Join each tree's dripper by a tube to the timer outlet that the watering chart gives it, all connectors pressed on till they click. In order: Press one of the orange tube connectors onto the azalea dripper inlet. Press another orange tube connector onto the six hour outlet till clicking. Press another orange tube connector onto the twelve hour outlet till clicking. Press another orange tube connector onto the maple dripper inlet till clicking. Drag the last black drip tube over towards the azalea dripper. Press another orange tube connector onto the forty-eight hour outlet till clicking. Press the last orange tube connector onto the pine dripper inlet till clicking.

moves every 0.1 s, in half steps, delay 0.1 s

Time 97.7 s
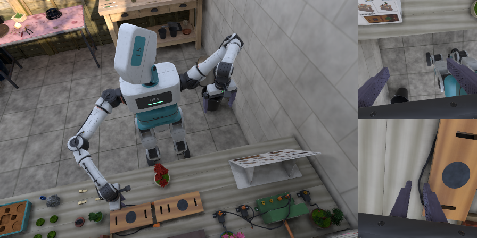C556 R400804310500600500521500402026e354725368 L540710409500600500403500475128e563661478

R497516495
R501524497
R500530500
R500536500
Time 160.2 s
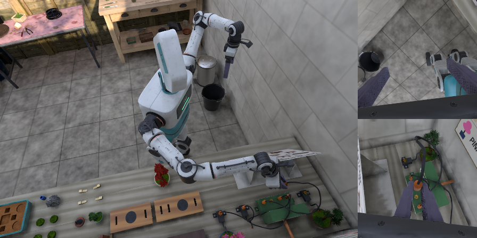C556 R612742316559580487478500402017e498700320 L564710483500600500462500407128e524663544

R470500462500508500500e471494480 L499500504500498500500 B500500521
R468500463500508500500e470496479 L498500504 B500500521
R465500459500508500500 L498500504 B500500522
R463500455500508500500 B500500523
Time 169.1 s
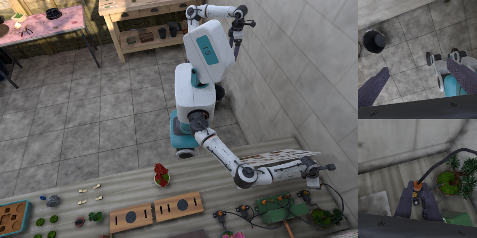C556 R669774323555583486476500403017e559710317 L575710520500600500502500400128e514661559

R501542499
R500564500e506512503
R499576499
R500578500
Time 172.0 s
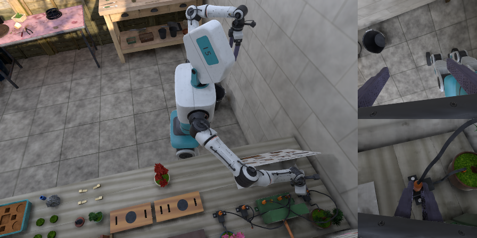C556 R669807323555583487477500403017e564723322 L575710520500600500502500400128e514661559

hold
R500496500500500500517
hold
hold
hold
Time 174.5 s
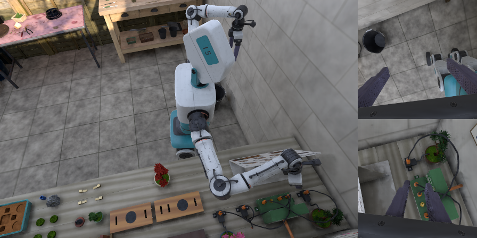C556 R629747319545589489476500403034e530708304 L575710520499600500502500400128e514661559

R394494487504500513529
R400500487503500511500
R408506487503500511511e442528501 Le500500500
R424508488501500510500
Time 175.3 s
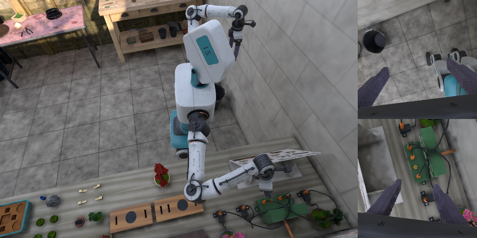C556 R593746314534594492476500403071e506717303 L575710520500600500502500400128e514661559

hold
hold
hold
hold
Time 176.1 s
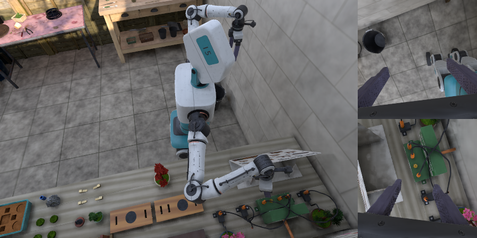C556 R593746314533594492476500403071e506716303 L575710520500600500502500400128e514661559

done
